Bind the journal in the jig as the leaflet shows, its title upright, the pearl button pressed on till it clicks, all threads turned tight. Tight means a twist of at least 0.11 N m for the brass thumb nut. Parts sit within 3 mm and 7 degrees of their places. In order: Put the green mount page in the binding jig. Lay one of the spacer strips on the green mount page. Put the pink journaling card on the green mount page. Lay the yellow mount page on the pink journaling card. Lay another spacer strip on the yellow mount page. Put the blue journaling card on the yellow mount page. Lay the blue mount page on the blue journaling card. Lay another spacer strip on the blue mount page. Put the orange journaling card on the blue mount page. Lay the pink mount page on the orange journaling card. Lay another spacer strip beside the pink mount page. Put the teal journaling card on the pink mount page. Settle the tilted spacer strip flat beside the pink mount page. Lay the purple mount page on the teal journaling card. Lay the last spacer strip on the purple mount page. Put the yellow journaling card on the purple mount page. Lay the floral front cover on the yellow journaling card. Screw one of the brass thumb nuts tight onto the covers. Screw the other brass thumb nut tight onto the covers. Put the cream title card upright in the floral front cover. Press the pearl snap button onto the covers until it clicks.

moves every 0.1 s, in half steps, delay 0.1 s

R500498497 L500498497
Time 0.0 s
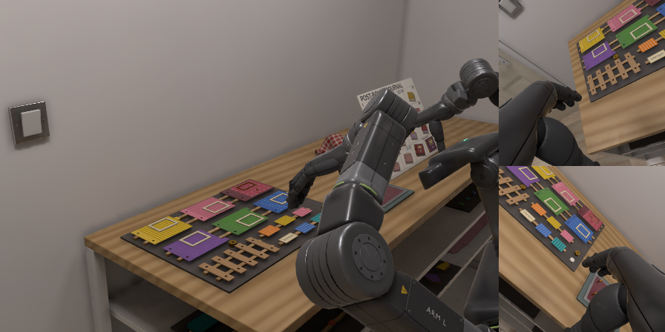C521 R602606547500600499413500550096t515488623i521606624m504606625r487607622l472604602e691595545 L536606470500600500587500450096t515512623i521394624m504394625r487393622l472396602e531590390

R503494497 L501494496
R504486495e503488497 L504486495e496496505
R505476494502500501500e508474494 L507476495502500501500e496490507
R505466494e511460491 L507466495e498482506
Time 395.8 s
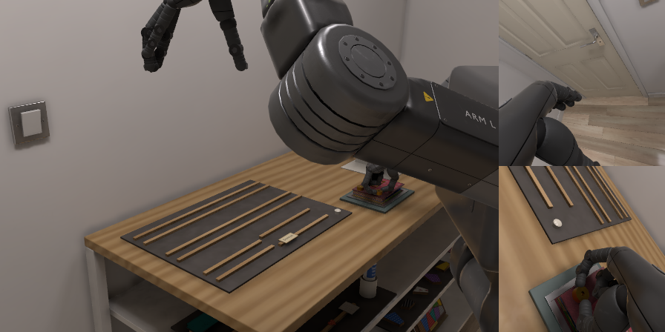C521 R592654597500600500401500515004t510534607i525560609m507544570r490541562l478541556e655606530 L482531424500600500600500492096t515512623i521394624m504394625r487393622l472396602e519528358

Rt508504497i496494497
Ri497494497
Rt506505497
Rt503499499i499500499
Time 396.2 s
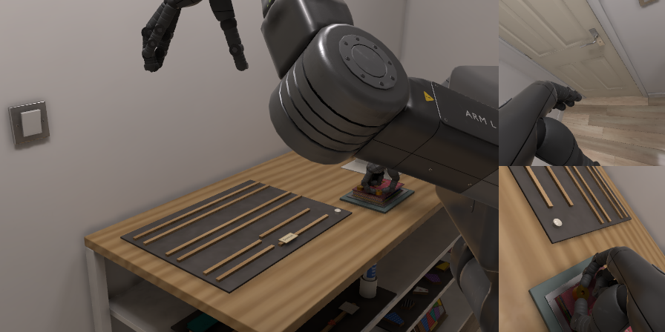C521 R592654597500600500401500515006t517532607i519562609m507544570r490541562l478541556e655606530 L482531424500600500600500492096t515512623i521394624m504394625r487393622l472396602e519528358

Rt503498499i499503499
Rt502497499i499504499
Rt498498500i501503500
Rt492500500i506501500
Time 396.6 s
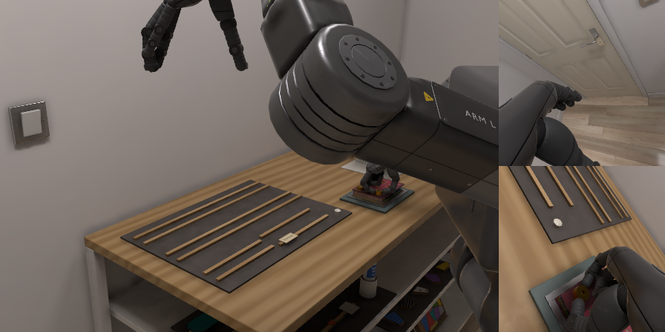C521 R592654597500600500401500515011t520529606i518565608m507544570r490541562l478541556e655606530 L482531424500600500600500492096t515512623i521394624m504394625r487393622l472396602e519528358

Rt488502500i510498500
Rt488503500i510496500
Rt494504500i506495500
R498498499t500505499i500493499
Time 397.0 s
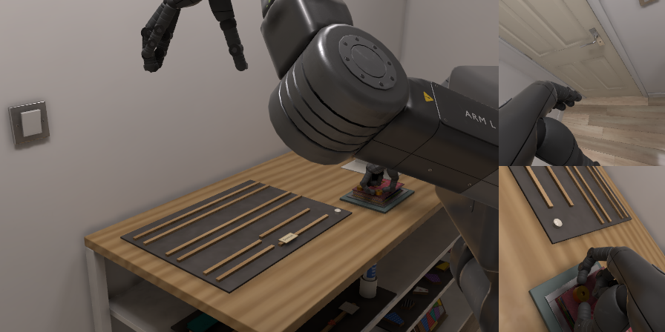C521 R592654597500600500401500515008t506531606i529563608m507544570r490541562l478541556e655606530 L482531424500600500600500492096t515512623i521394624m504394625r487393622l472396602e519528358

Rt504507499i496492498
Rt505507499i495493498
Rt505504499
hold
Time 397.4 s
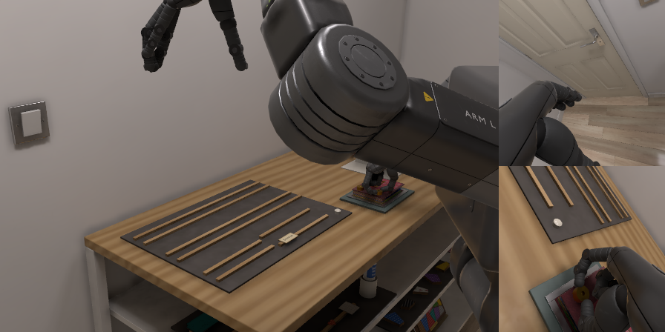C521 R592654597500600500401500515001t507535607i527558608m507544570r490541562l478541556e655606530 L482531424500600500600500492096t515512623i521394624m504394625r487393622l472396602e519528358

Rt506503498i496496497
Rt507504498i495496497
Rt508504497i495496497
Rt508504497i495495497
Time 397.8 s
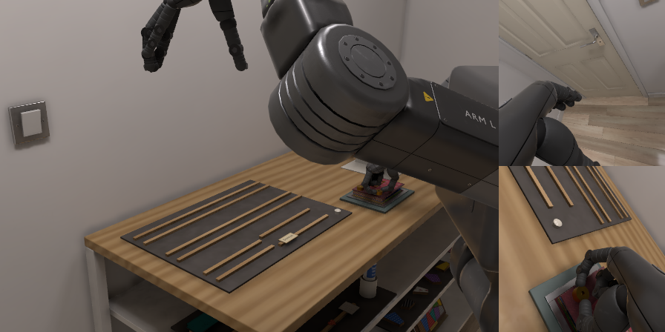C521 R592654597500600500401500515004t511534607i524561609m507544570r490541562l478541556e655606530 L482531424500600500600500492096t515512623i521394624m504394625r487393622l472396602e519528358

Rt507504497i495494497
Rt506505497
hold
Rt502498499i500501499
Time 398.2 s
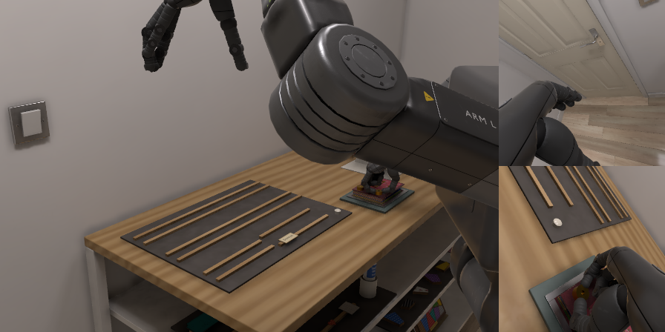C521 R592654597500600500401500515006t518532607i518562609m507544570r490541562l478541556e655606530 L482531424500600500600500492096t515512623i521394624m504394625r487393622l472396602e519528358

Rt502497499i500504499
Rt500497500
Rt495499500i504502500
Rt490501500i509499500
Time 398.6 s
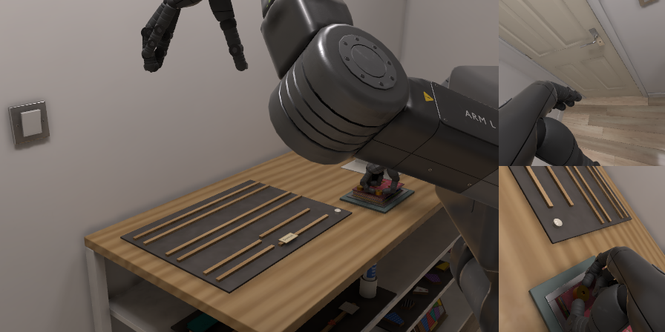C521 R592654597500600500401500515011t519529606i518565608m507544570r490541562l478541556e655606530 L482531424500600500600500492096t515512623i521394624m504394625r487393622l472396602e519528358

Rt487502500i511496500
Rt491503500i508495500
Rt497505500i502494500
Rt503507499i497493499
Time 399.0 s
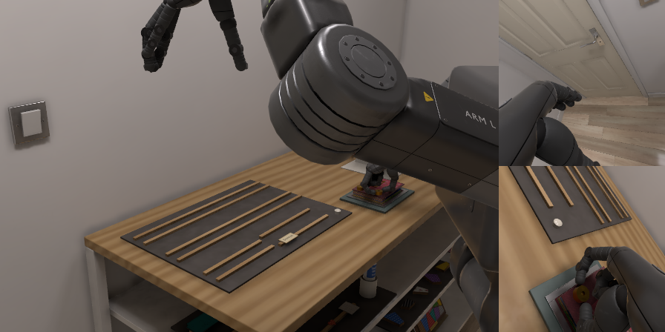C521 R592654597500600500401500515007t506531606i530561608m507544570r490541562l478541556e655606530 L482531424500600500600500492096t515512623i521394624m504394625r487393622l472396602e519528358

Rt505508498i495492498
Rt505505499i496495498
Rt505504499
Rt506504498i496496497
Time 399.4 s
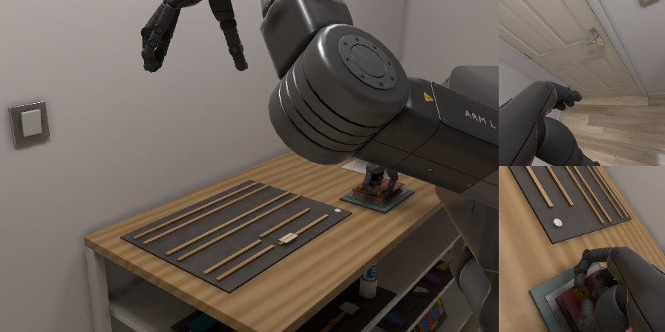C521 R592654597500600500401500515001t508535607i527558609m507544570r490541562l478541556e655606530 L482531424500600500600500492096t515512623i521394624m504394625r487393622l472396602e519528358

Rt507504498i496496497
Rt508504497i495496497
Rt508504497i495495497
Rt507504497i495495497
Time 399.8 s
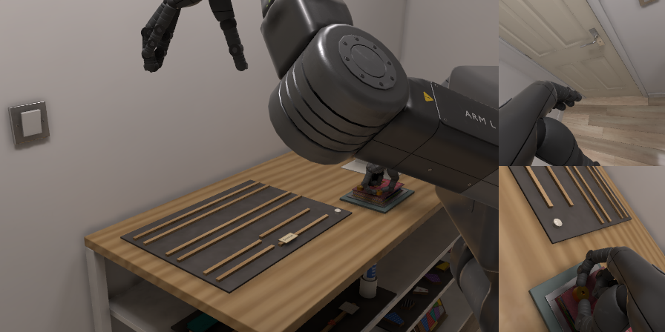C521 R592654597500600500401500515005t514533607i522562609m507544570r490541562l478541556e655606530 L482531424500600500600500492096t515512623i521394624m504394625r487393622l472396602e519528358

Rt506505497
Rt505505497
Rt503499499i499500499
Rt502498499i498503499
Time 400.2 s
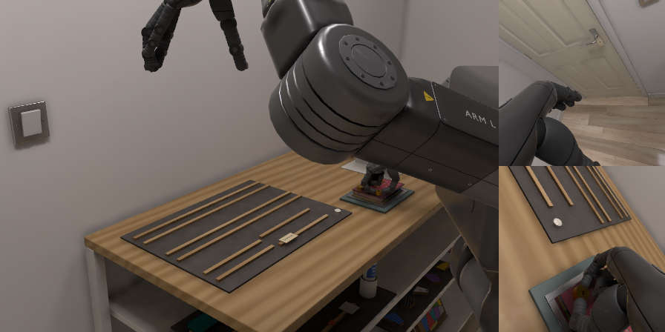C521 R592654597500600500401500515006t518532607i519562609m507544570r490541562l478541556e655606530 L482531424500600500600500492096t515512623i521394624m504394625r487393622l472396602e519528358

Rt501497499i499504499
Rt497498500i502503500
Rt492500500i508500500
Rt488502500i511497500
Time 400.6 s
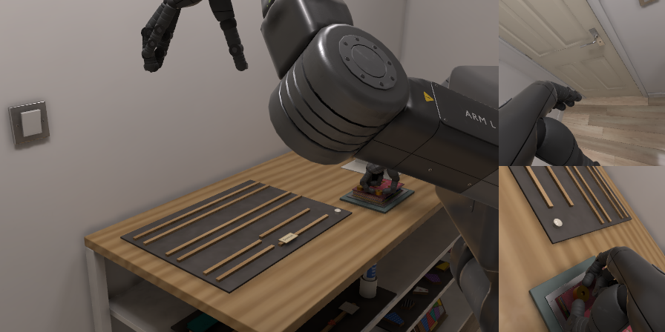C521 R592654597500600500401500515011t517529606i519566608m507544570r490541562l478541556e655606530 L482531424500600500600500492096t515512623i521394624m504394625r487393622l472396602e519528358

Rt489503500i510496500
Rt495504500i504495500
Rt501506499i499493499
Rt505508499i495492498
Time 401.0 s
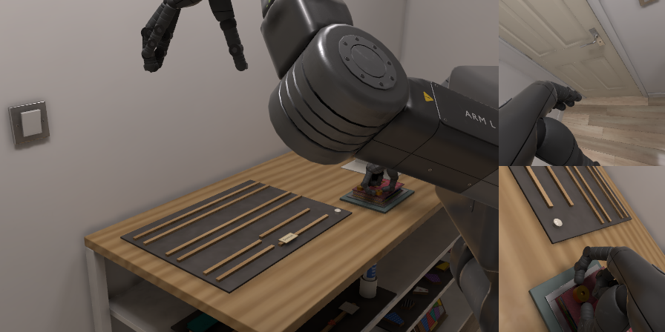C521 R592654597500600500401500515005t506532606i530561608m507544570r490541562l478541556e655606530 L482531424500600500600500492096t515512623i521394624m504394625r487393622l472396602e519528358

Rt506506499
Rt505504499i496495498
Rt505504498i496495497
Rt506503498i496496497
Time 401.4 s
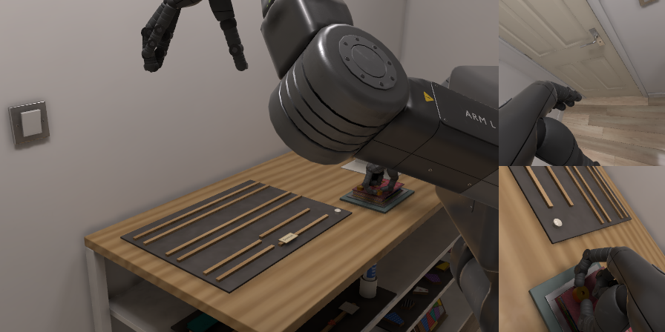C521 R592654597500600500401500515002t508535607i527559609m507544570r490541562l478541556e655606530 L482531424500600500600500492096t515512623i521394624m504394625r487393622l472396602e519528358

Rt507504498i495496497
Rt508504497i495496497
Rt508504497i495495497
Rt507504497i496494497
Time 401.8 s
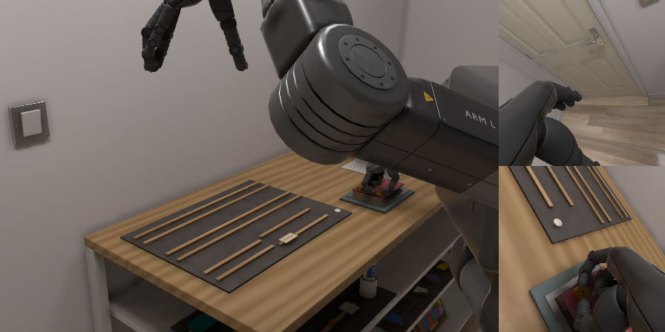C521 R592654597500600500401500515005t514533607i522562609m507544570r490541562l478541556e655606530 L482531424500600500600500492096t515512623i521394624m504394625r487393622l472396602e519528358

hold
Rt503499499i499499499
Rt502498499i499502499
Rt501497499i499504499
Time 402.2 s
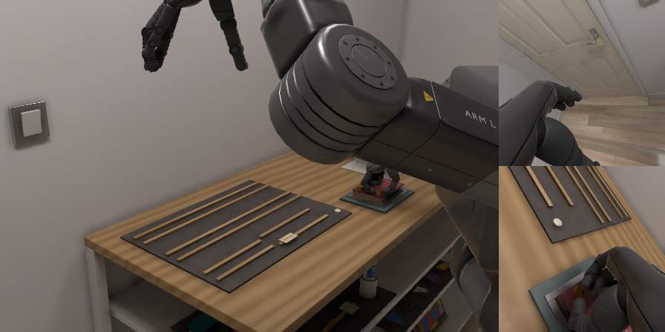C521 R592654597500600500401500515007t518531607i518563609m507544570r490541562l478541556e655606530 L482531424500600500600500492096t515512623i521394624m504394625r487393622l472396602e519528358

Rt499498500i501503500
Rt494499500i506501500
R498498499t489501500i510498500
Rt488503500i511496500
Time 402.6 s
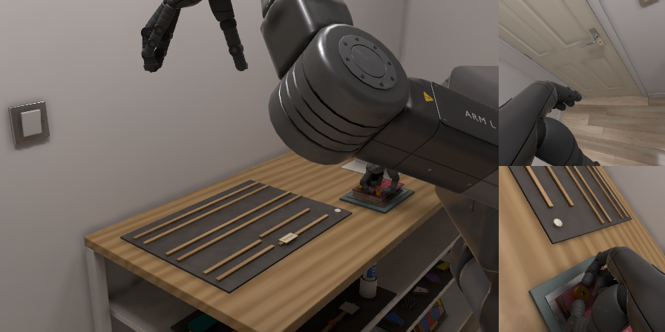C521 R592654597500600500401500515011t513529606i524565608m507544570r490541562l478541556e655606530 L482531424500600500600500492096t515512623i521394624m504394625r487393622l472396602e519528358

Rt492504500i506495500
Rt499505499i501494499
Rt504507499i496492498
Rt505508499i495492498
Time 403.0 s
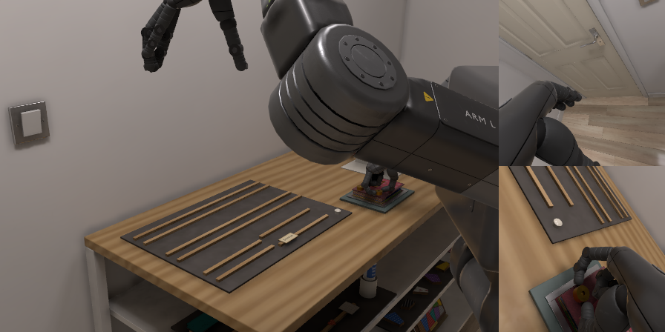C521 R592654597500600500401500515003t507534606i529559608m507544570r490541562l478541556e655606530 L482531424500600500600500492096t515512623i521394624m504394625r487393622l472396602e519528358

Rt505505499i496495498
hold
Rt506503498i495496497
Rt507503498
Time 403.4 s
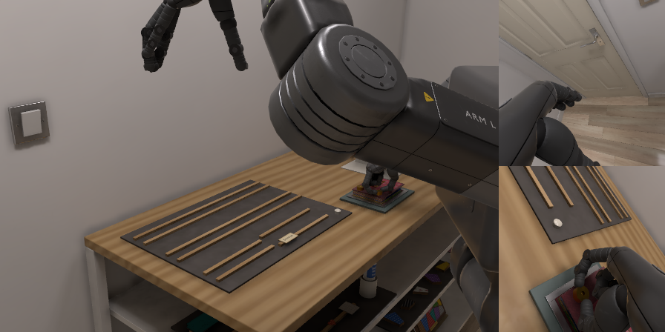C521 R592654597500600500401500515002t508535607i527558609m507544570r490541562l478541556e655606530 L482531424500600500600500492096t515512623i521394624m504394625r487393622l472396602e519528358

Rt508504498i495496497
Rt507504497i495495497
Rt507504497i495494497
Rt506505497
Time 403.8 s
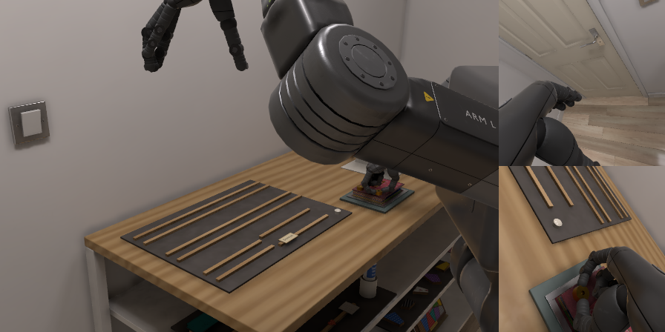C521 R592654597500600500401500515006t515533607i520562609m507544570r490541562l478541556e655606530 L482531424500600500600500492096t515512623i521394624m504394625r487393622l472396602e519528358

Rt505505497
Rt502499499i499501499
Rt502497499i499504499
Rt501497499
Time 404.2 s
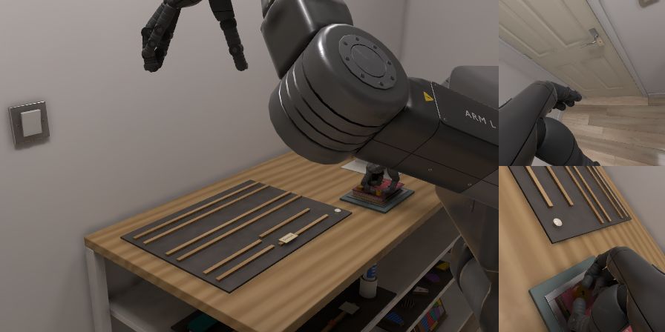C521 R592654597500600500401500515008t518531607i518563608m507544570r490541562l478541556e655606530 L482531424500600500600500492096t515512623i521394624m504394625r487393622l472396602e519528358

Rt497498500i504502500
Rt491500500i509499500
Rt487502500i511497500
Rt490504500i508495500
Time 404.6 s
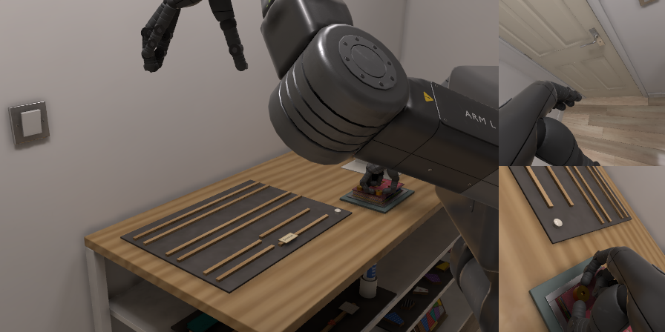C521 R592654597500600500401500515011t513529606i524565608m507544570r490541562l478541556e655606530 L482531424500600500600500492096t515512623i521394624m504394625r487393622l472396602e519528358

Rt496505500i503495500
Rt502507499i498493498
Rt505508499i495492498
Rt506505499i496494498
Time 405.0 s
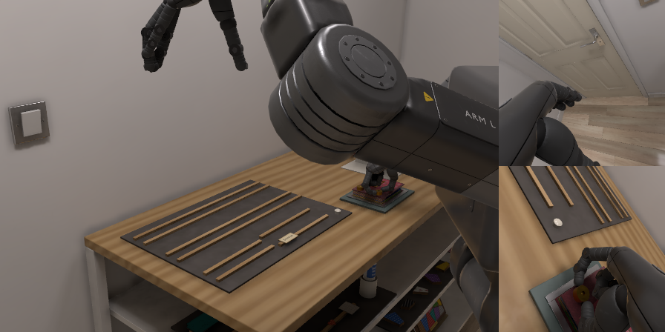C521 R592654597500600500401500515001t507535606i528558608m507544570r490541562l478541556e655606530 L482531424500600500600500492096t515512623i521394624m504394625r487393622l472396602e519528358

hold
Rt506504498i496495497
Rt506504498i495496497
Rt507504498i495496497
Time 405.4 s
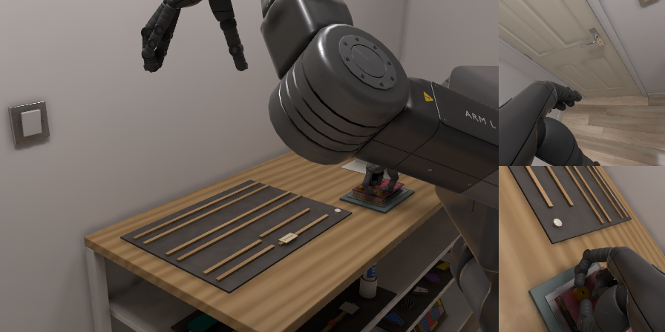C521 R592654597500600500401500515003t509534607i526559609m507544570r490541562l478541556e655606530 L482531424500600500600500492096t515512623i521394624m504394625r487393622l472396602e519528358

Rt508504497i495495497
Rt507504497i495495497
Rt507504497
hold
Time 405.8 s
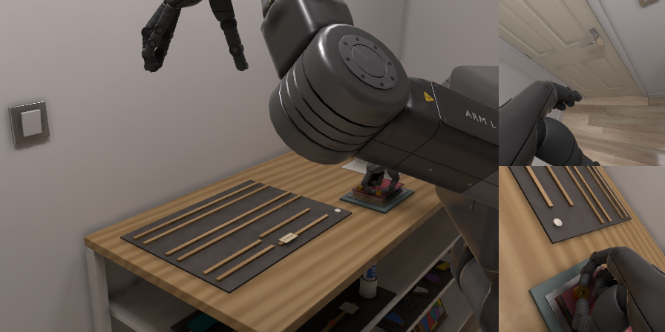C521 R592654597500600500401500515006t516532607i519562609m507544570r490541562l478541556e655606530 L482531424500600500600500492096t515512623i521394624m504394625r487393622l472396602e519528358

Rt503499499i499500499
Rt502498499i499503499
Rt502497499i499504499
Rt498498500i501503500
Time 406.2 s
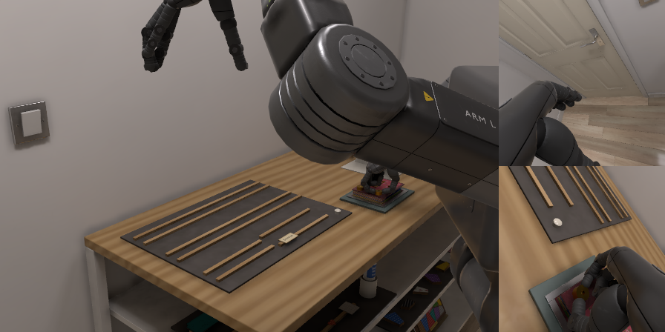C521 R592654597500600500401500515010t519530606i518565608m507544570r490541562l478541556e655606530 L482531424500600500600500492096t515512623i521394624m504394625r487393622l472396602e519528358

Rt493499500i507500500
Rt488501500i510497500
Rt488503500i510495500
Rt493504500i505495500
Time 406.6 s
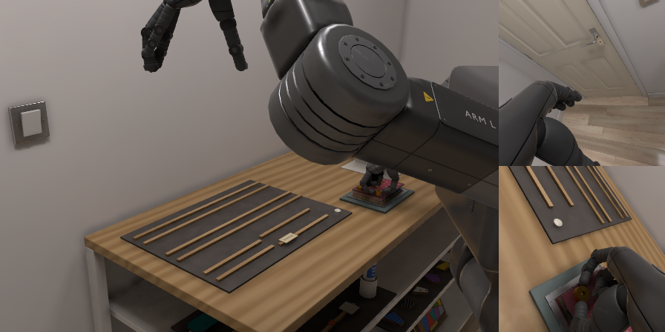C521 R592654597500600500401500515010t510529606i526564608m507544570r490541562l478541556e655606530 L482531424500600500600500492096t515512623i521394624m504394625r487393622l472396602e519528358

R498498499t500506499i500494499
Rt505508499i496493498
Rt506507499i496493498
Rt505504499
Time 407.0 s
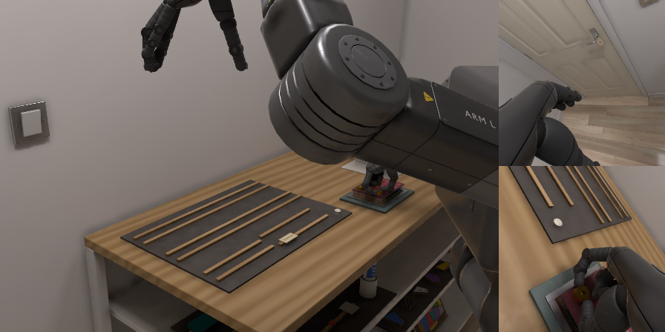C521 R592654597500600500401500515001t507535606i528558608m507544570r490541562l478541556e655606530 L482531424500600500600500492096t515512623i521394624m504394625r487393622l472396602e519528358

Rt505504498i496495497
Rt506503498i495496497
Rt507503498i495496497
Rt508504498i495496497
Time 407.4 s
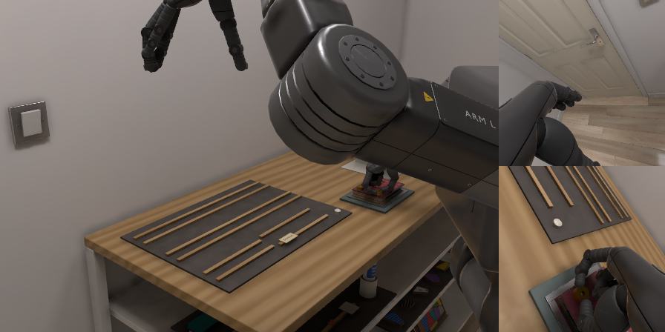C521 R592654597500600500401500515003t510534607i526560609m507544570r490541562l478541556e655606530 L482531424500600500600500492096t515512623i521394624m504394625r487393622l472396602e519528358

Rt508504497i495495497
Rt507504497i495494497
Rt506505497
hold
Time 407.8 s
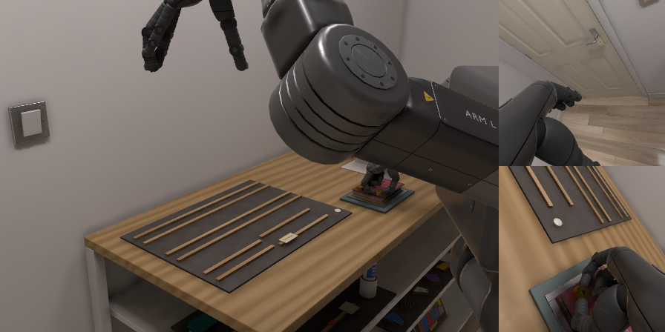C521 R592654597500600500401500515006t516532607i519562609m507544570r490541562l478541556e655606530 L482531424500600500600500492096t515512623i521394624m504394625r487393622l472396602e519528358

Rt502498499i499501499
Rt502497499i500504499
Rt500497500
Rt495499500i504502500
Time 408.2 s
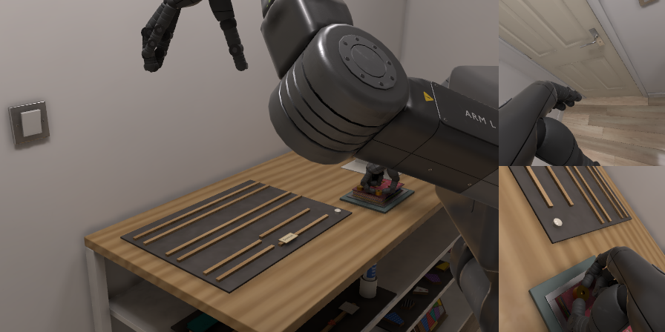C521 R592654597500600500401500515010t519530606i518565608m507544570r490541562l478541556e655606530 L482531424500600500600500492096t515512623i521394624m504394625r487393622l472396602e519528358

Rt490501500i509499500
Rt488502500i512496500
Rt491503500i508495500
Rt497505500i502494500
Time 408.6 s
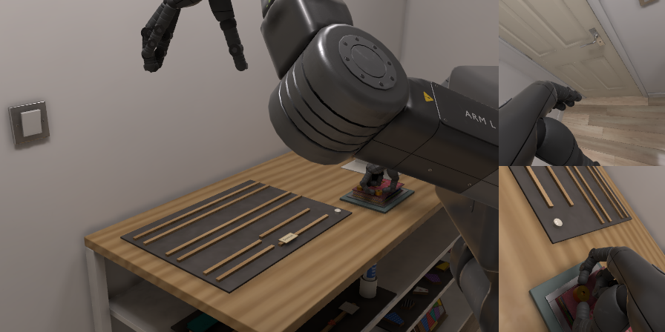C521 R592654597500600500401500515008t506531606i530562608m507544570r490541562l478541556e655606530 L482531424500600500600500492096t515512623i521394624m504394625r487393622l472396602e519528358

Rt503507499i497493499
Rt505508498i495492497
Rt505505499i496495498
Rt505504499
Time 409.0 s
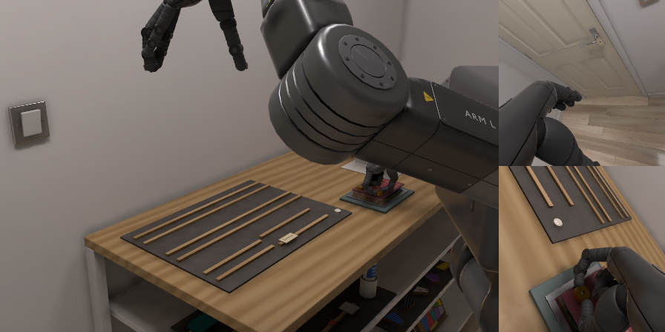C521 R592654597500600500401500515001t507535606i528558608m507544570r490541562l478541556e655606530 L482531424500600500600500492096t515512623i521394624m504394625r487393622l472396602e519528358

Rt506503498i496496497
Rt507503498i495496497
Rt507504497i494496497
Rt508504497i495495497
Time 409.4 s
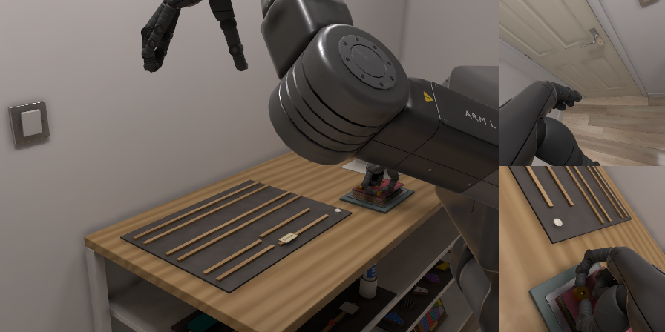C521 R592654597500600500401500515004t512534607i524561609m507544570r490541562l478541556e655606530 L482531424500600500600500492096t515512623i521394624m504394625r487393622l472396602e519528358

Rt507504497i496494497
Rt506504497i497493497
Rt505505497
Rt503499499i499500499
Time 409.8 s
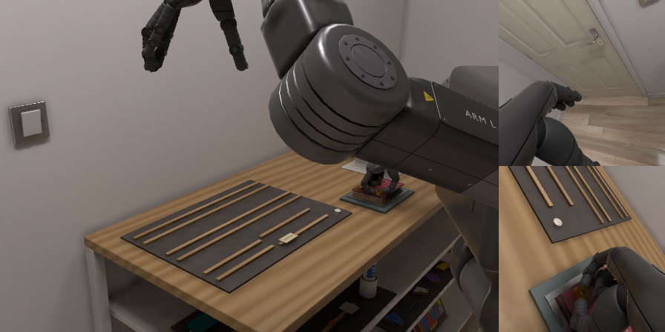C521 R592654597500600500401500515006t517532607i518562609m507544570r490541562l478541556e655606530 L482531424500600500600500492096t515512623i521394624m504394625r487393622l472396602e519528358

Rt502498499i499503499
Rt501497499i500504499
Rt497498500i503503500
Rt492500500i508500500
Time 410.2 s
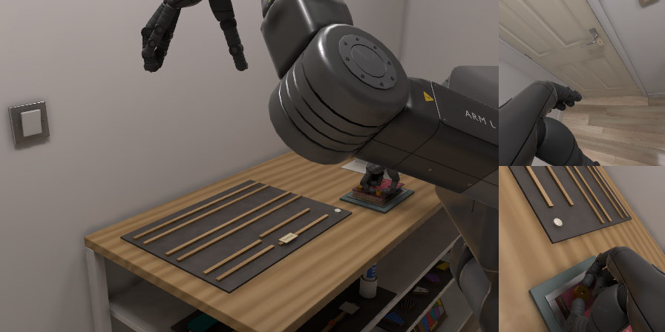C521 R592654597500600500401500515011t519529606i518565608m507544570r490541562l478541556e655606530 L482531424500600500600500492096t515512623i521394624m504394625r487393622l472396602e519528358

Rt488502500i511497500
Rt489503500i509495500
Rt495504500i504495500
Rt501506500i499493499
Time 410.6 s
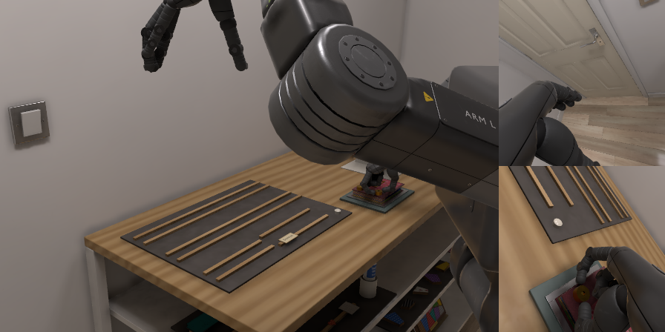C521 R592654597500600500401500515007t506531606i530562608m507544570r490541562l478541556e655606530 L482531424500600500600500492096t515512623i521394624m504394625r487393622l472396602e519528358

Rt504508499i495492498
Rt505506499
Rt505504499i496495498
Rt506504498i496495497
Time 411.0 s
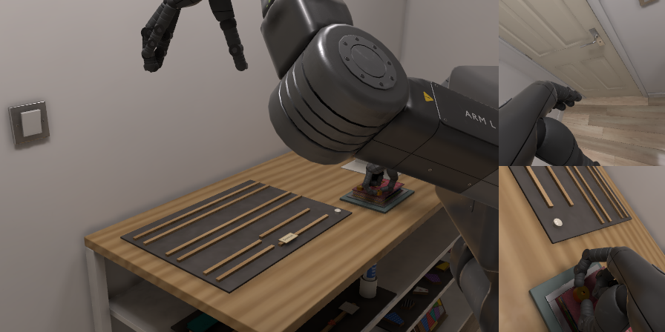C521 R592654597500600500401500515001t508535607i528558609m507544570r490541562l478541556e655606530 L482531424500600500600500492096t515512623i521394624m504394625r487393622l472396602e519528358

Rt506503498i495496497
Rt507504497i495496497
Rt507504497i495495497
Rt507504497i496494497
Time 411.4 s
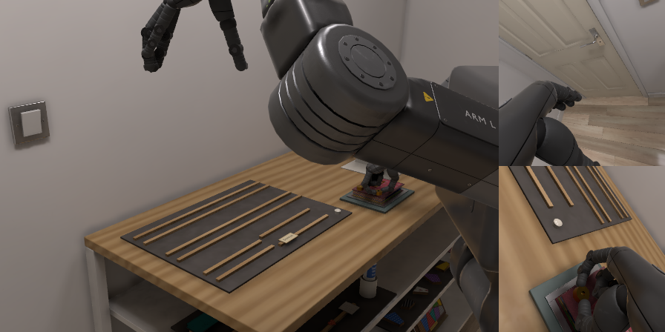C521 R592654597500600500401500515004t512533607i523561609m507544570r490541562l478541556e655606530 L482531424500600500600500492096t515512623i521394624m504394625r487393622l472396602e519528358

Rt506504497i496494497
Rt506505497
Rt503499499i498499499
Rt502498499i499502499
